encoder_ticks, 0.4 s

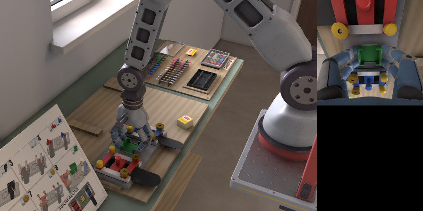R joints -9 44 124 1 12 9, 694 70 50, 0 0 -100, 100 -1 0, 47, tips 18 -32 146, 18 30 145, -18 30 145, -18 -32 145. Torso joints 462. Camera 245 1003 899, 30 -77 -56, -91 -40 6
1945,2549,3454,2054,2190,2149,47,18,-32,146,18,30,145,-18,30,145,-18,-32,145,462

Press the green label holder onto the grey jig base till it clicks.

1944,2572,3449,2053,2171,2152,32,18,-15,142,18,6,138,-18,6,139,-18,-6,138,462
